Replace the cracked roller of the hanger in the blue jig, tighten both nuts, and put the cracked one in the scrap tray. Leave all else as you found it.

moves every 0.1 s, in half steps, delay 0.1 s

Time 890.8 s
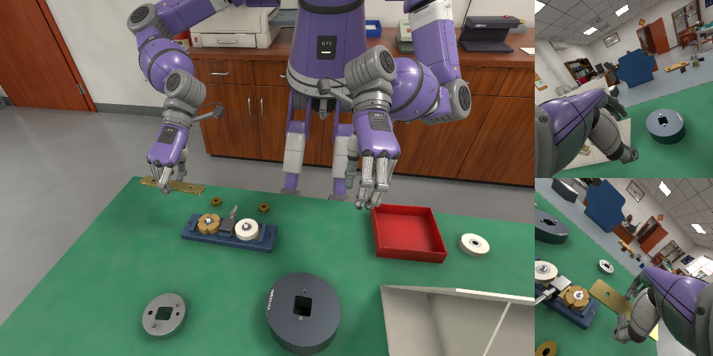C541 R436606372483597480480477405017t517524607i517567608m506545563r490543556e415541471 L528590343482594471490527596064t515492625i524413626m506413625r490460567e593585412

R396478548484500516500 L384540532514498512500t500501500r500500499e424498488
R414482540486500514500 L386540530514498512500e422496490
R438488530490500508500 L388540530514498512500e416500506
R462492518494500504500 L384538530514498512500e410496514
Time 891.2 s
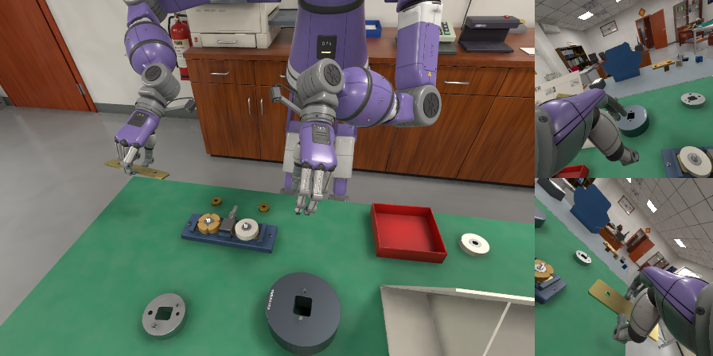C541 R417602380474592469484464408017t517524607i517567608m506545563r490543556e413529481 L504598350475595480487517598066t515493625i524413626m506413625r490460566e576584411

L386536530512498512500e422482498
L386540532514498512500e434466474
L390538530514496512500e438452460
L406534524512496510500e442452466
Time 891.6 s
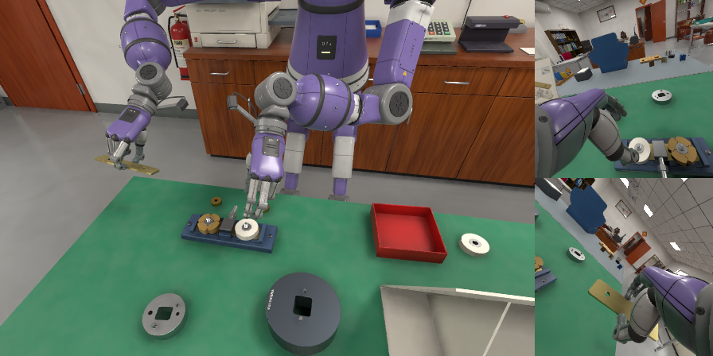C541 R413601381473591468484463409017t517524607i517567608m506545563r490543556e413528482 L479606357467594489484506599066t515493625i524413626m506413625r490460566e560578407

L428526518508498508500e452460478
L460516512506500504500e472476488
L486504504
hold
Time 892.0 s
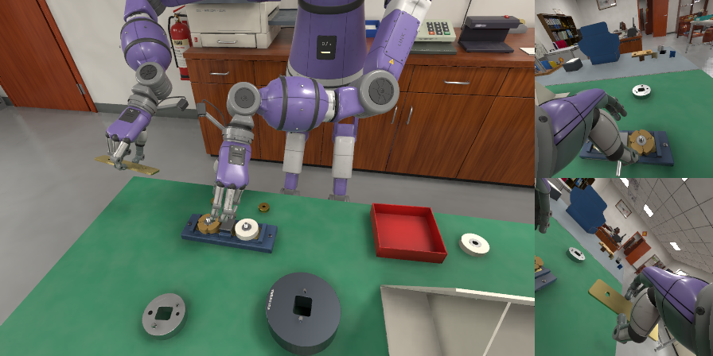C541 R413601381473591468484463409017t517524607i517567608m506545563r490543556e413528482 L466611360464593493482500598066t515493625i524413626m506413625r490460566e553572404

hold
hold
L486518498e490490498
L472536496e476480496
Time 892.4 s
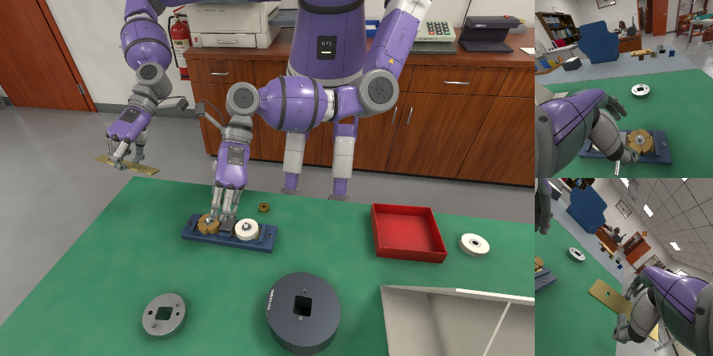C541 R413601381473591468484463409017t517524607i517567608m506545563r490543556e413528482 L465612360463593494483500598066t515493625i524413626m506413625r490460566e552572404

L472546494e472478496
L480546496e478484498
L492542498e486488496
L498536500e494490496
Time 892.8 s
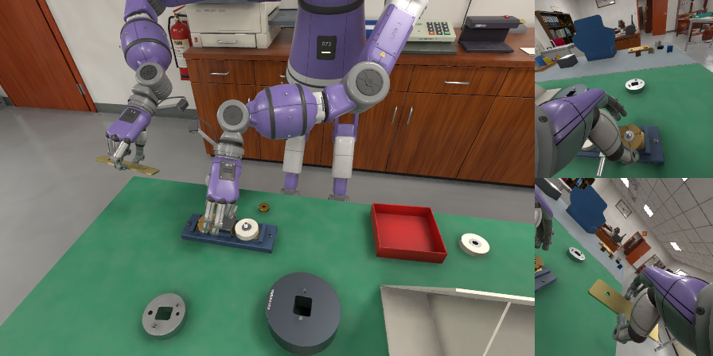C541 R413601381473591468484463409017t517524607i517567608m506545563r490543556e413528482 L461621359464593493482500598066t515493625i524413626m506413625r490460566e547568403

L500522498e498494498
L500508500e500498500
Rt499507497
hold
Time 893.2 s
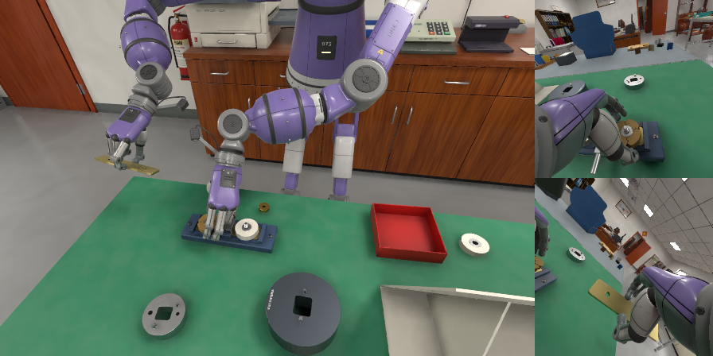C541 R413601381473591468484463409017t517524607i517567608m506545563r490543556e413528482 L460624359463593493482500598066t515493625i524413626m506413625r490460566e547567403

Lt500498500i500502500m500503500
Lt500496500i500504500m500505500
Lt500496500i500504500m500505500
Lt500496500i500504500m500505500
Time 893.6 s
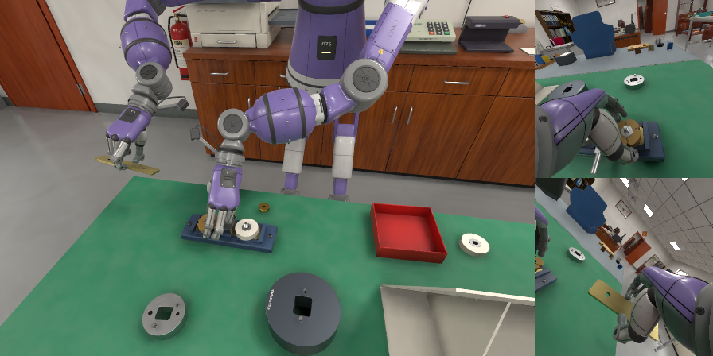C541 R413601381473591468484463409017t516524607i517567608m506545563r490543556e413528482 L461624359463593493482500598059t515490625i524416626m506417625r490460566e547567403

Lt500496500i500505500m500505500
Lt500496500i500505500m500505500
Lt500496500i500505500m500502500
Lt500501500i500505500m500500499
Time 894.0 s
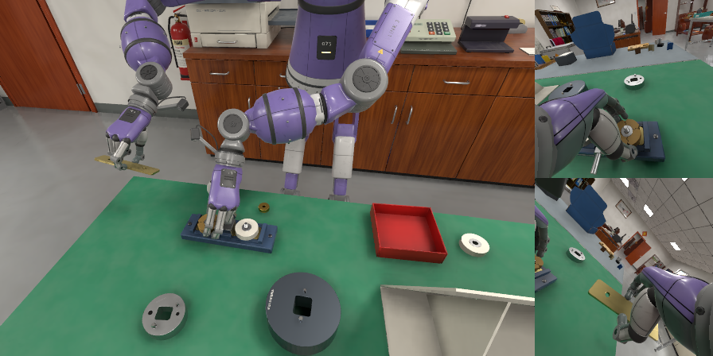C541 R413601381473591468484463409017t516524607i517567608m506545563r490543556e413528482 L461624359463593493482500598051t515487625i524422626m506420626r490460566e547567403

Li500505500
Lt500497500i500501500m500502500
Lt500490499i499504499m500506499r500500498
Lt501483498i499507499m500509499r500500497
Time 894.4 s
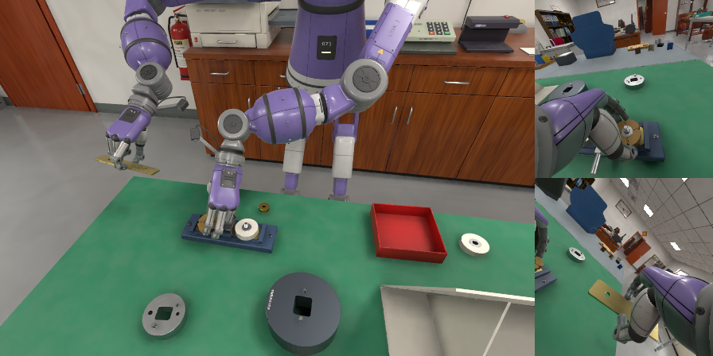C541 R413601381473591468484463409017t516524607i517567608m506545563r490543556e413528482 L461624359463593493482500598049t515486625i524424626m506420625r490460565e547567403

L500498500t501483497i499509498m500510498r500500497
L500486500t501483497i499511498m500511498r500500497e504490488
L500470500r500500497e508480476
L500460500t502484497i499512498m499508498r500500497e508474472
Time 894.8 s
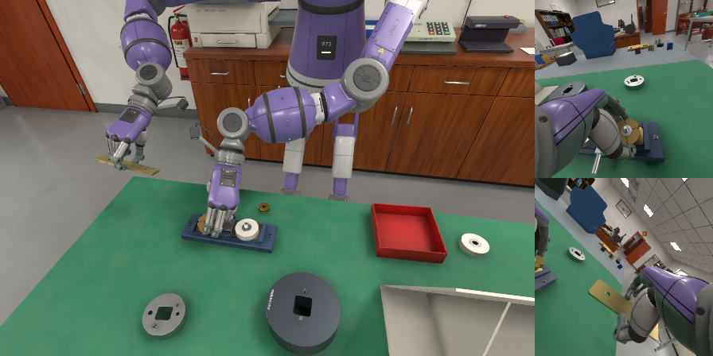C541 R413601381473591468484463409017t516524607i517567608m506545563r490543556e413528482 L460622359463593493483500598046t514484624i524424625m507424625r490460561e547565401

L502458500t502483497r500499497e508472472
L504444500e512468468
L516434500500498500500r500499497e522462460
L556446500500492500500e552476456
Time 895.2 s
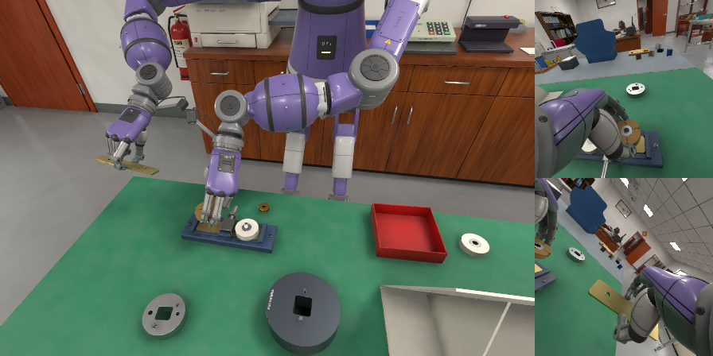C541 R413601381473591468484463409017t516524607i517567608m506545563r490543556e413528482 L462610359463593493482500598046t515485624i524424625m506424625r490458558e550559394

L596470500502486498500e582498460
L622486498502484498500r500499499e602514468
L626492498502482498500e606514476
L626496500502482498500e604510486
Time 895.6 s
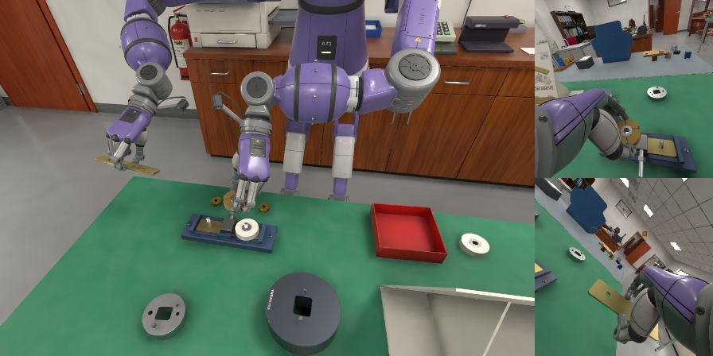C541 R413601381473591468484463409017t516524607i517567608m506545563r490543556e413528482 L484606359465593489471500596046t515485624i524424625m506424625r490457556e570559387

L626498500500482498500e604508494
L628498498500482498500e606506500
L626500500502482498500e604502506
L628502500502482500500e606498512
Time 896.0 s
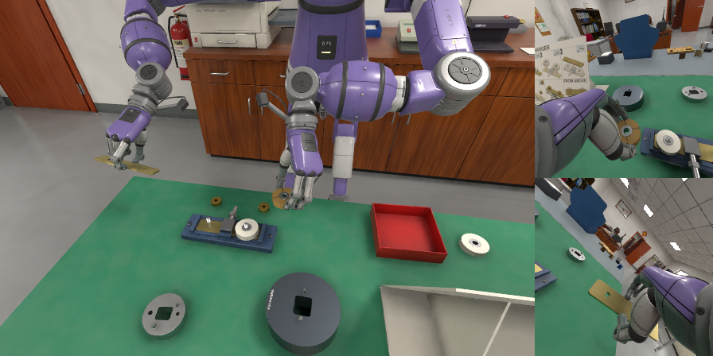C541 R413601381473591468484463409017t516524607i517567608m506545563r490543556e413528482 L510605359467593485460500591046t515485624i524424625m506424625r490457556e591561386

L626504498500482500500e606494518
L628508500500480500500e606490526
L626506500500482500500
L624508500500482500500
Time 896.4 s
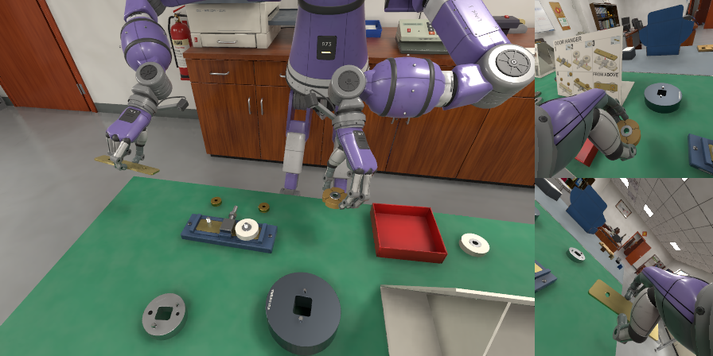C541 R413601381473591468484463409017t516524607i517567608m506545563r490543556e413528482 L537606359468593481448500585046t515485624i524424625m506424625r490457556e614558392

L626512498500482500500
L624512500500482500500
L620510500500482500500
L602508500498486500500
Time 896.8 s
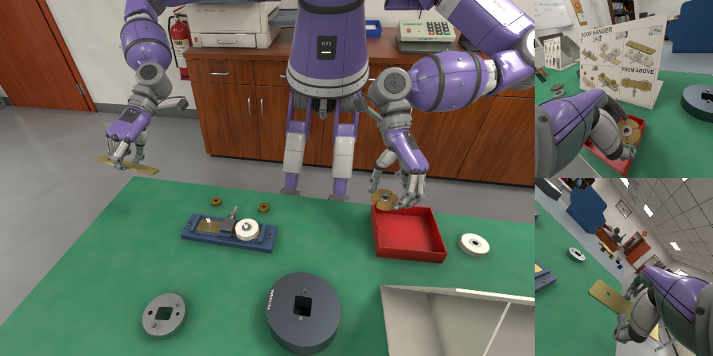C541 R413601381473591468484463409017t516524607i517567608m506545563r490543556e413528482 L563608358471593477437500578046t515485624i524424625m506424625r490457556e634553403

L576506500498490500500t503483497
L544504500500492500500e526476516
hold
Rt499507496i502492497
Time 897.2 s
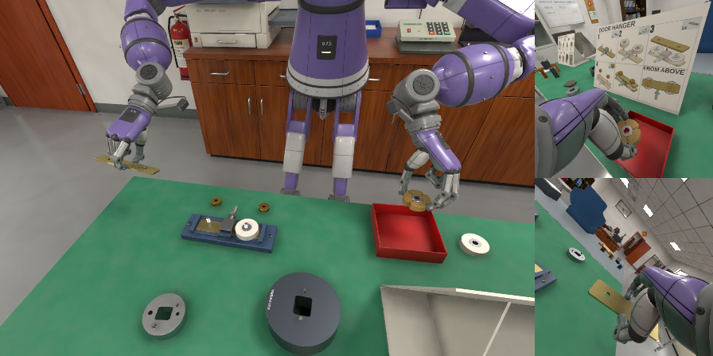C541 R413601381473591468484463409017t516524607i517567608m506545563r490543556e413528482 L573609358472592475433500574046t516485624i524424625m506424625r490457556e641548407

L500502500
hold
hold
hold
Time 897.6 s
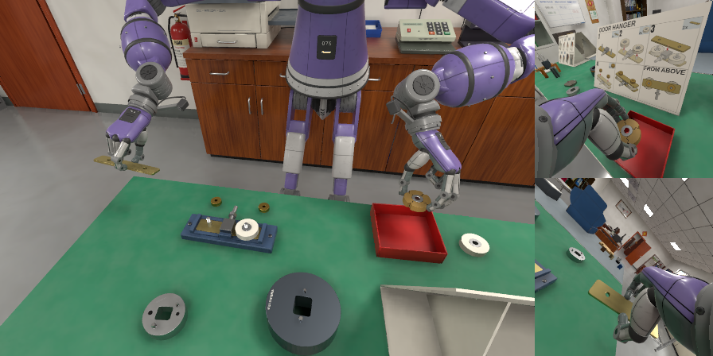C541 R413601381473591468484463409017t516525606i518568609m506545563r490543556e413528482 L574609358472593475433500574046t516485624i524424625m506424625r490457556e641548407

L490516490
L480532480t500482497
L476548478
L478556480
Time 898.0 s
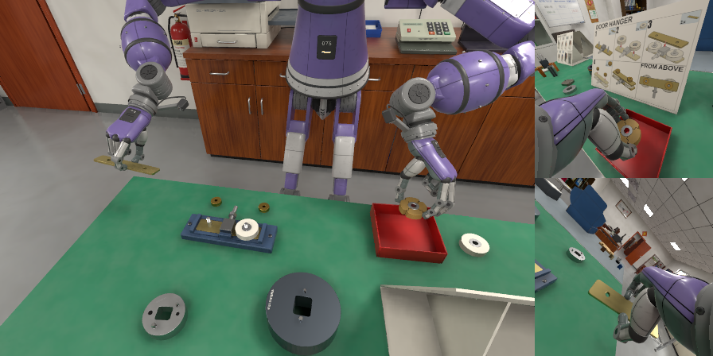C541 R413601381473591468484463409017t516525606i518568609m506545563r490543556e413528482 L570615355472593475433500574045t515485624i524424625m506424625r490457556e637552405

L486560488
L496556496
L500546500e488516500
L500534500
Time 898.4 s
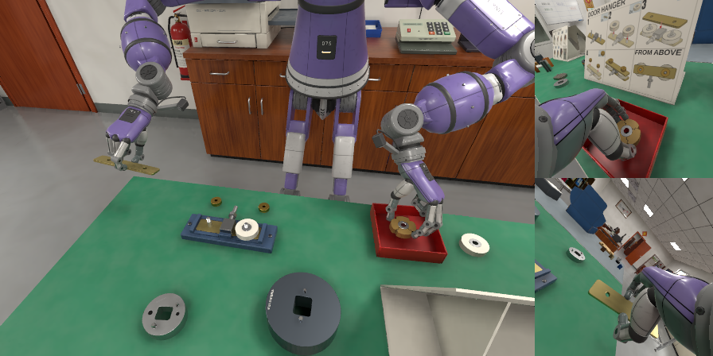C541 R413601381473591468484463409017t516525606i518568609m506545563r490543556e413528482 L569627353472593475433500574045t515485624i524424625m506424625r490457556e633558405

L500518500
hold
Rt500505498
hold
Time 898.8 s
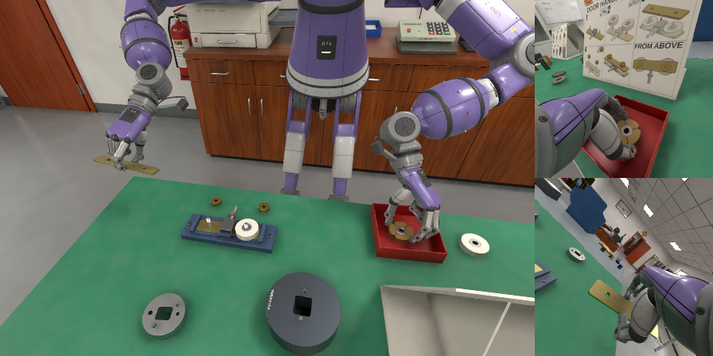C541 R413601381473591468484463409017t516525606i518568609m506545563r490543556e413528482 L568629353472593475433500574045t515485624i524424625m506424625r490457556e632559405

Lt501487499i499508499m500505499
Lt500496500i500503500m500502500
L500500500t500501500i500499500m500499500
Li500498500m500498500
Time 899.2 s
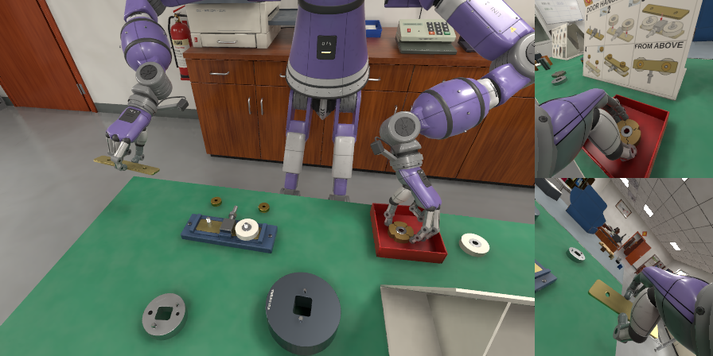C541 R413601381473591468484463409017t516525606i518568609m506545563r490543556e413528482 L569629353472593475433500574048t515486624i524424625m506424625r490457556e632559405

Lt500501500i500498500m500498500
Lt500501500i500497500m500497500
Lt500504500i500495500m500494501r500501502
Li500495500m500493501r500501505
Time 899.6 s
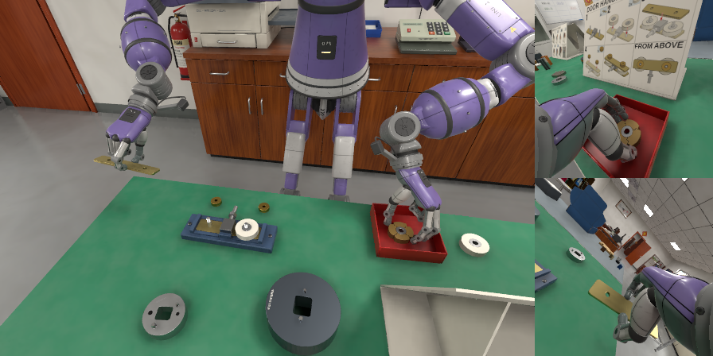C541 R413601381473591468484463409017t516525606i518568609m506545563r490543556e413528482 L568629353472593475433500574053t515488624i524420625m506421625r490458556e632559405

Lt500502500m500493501r500501505
Lr500501506
Lm499496500r500501505
Lr500501504
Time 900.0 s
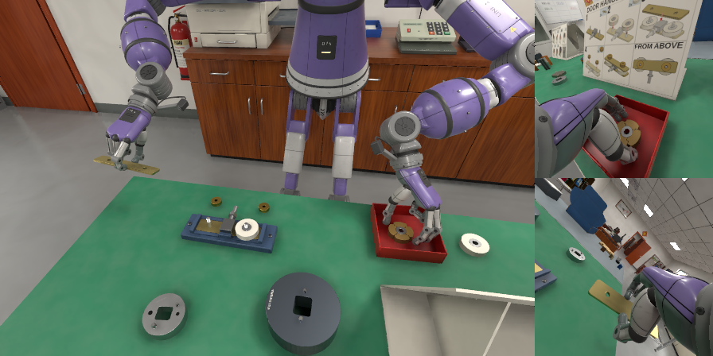C541 R413601381473591468484463409017t516525606i518568609m506545563r490543556e413528482 L568629353472593475433500574060t514490624i524417625m507415625r490459564e632559405

L500500500t501499500
Lr500500501
L500496500m500500501
L500476500
L502452500m500502500
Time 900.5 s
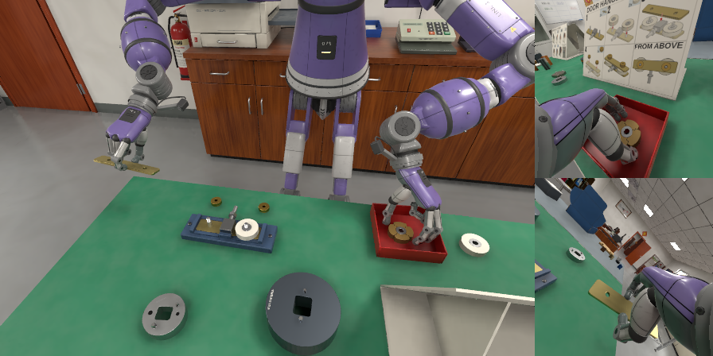C541 R413601381473591468484463409017t516525606i518568609m506545563r490543556e413528482 L568628354472593475433500574060t515490624i524417625m506414626r490460566e633558405

L504434500m500502500
L514428498500496500500e520464494
L544440494502484498500m500501500
Ri501490495 L578464492502472498500
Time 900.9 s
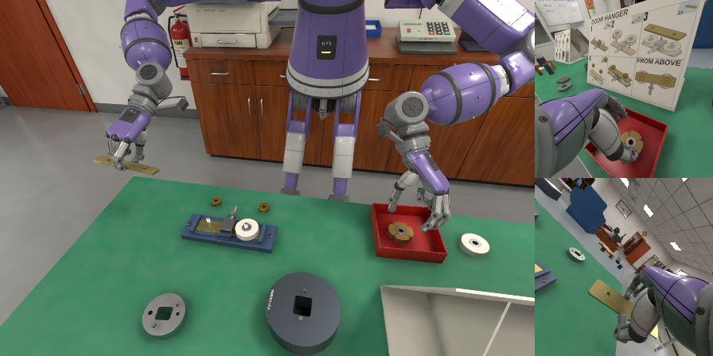C541 R413601381473591468484463409017t516525606i518568609m506545563r490543556e413528482 L571614353473593474431500573059t515490624i524417625m506416626r490460566e637551405

L600482490502464500500
L608496488500460500500
L608508488498462500500
L600518488498466500500e526474522
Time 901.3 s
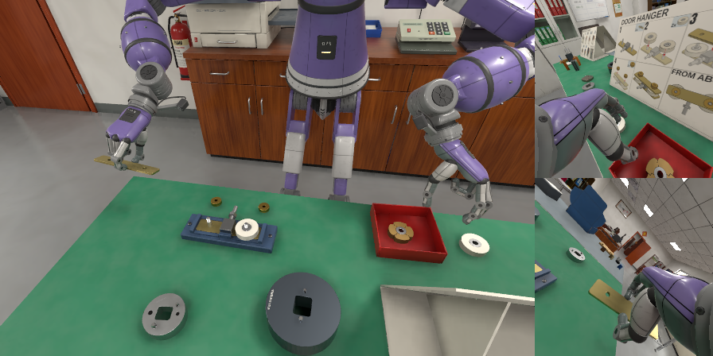C541 R413601381473591468484463409017t516525606i517568609m506545563r490543556e413528482 L592611351481593468415500552058t515490624i524417625m506416626r490460566e645545411

L574534490500480500500
L548542494500492500500
L524532498
hold
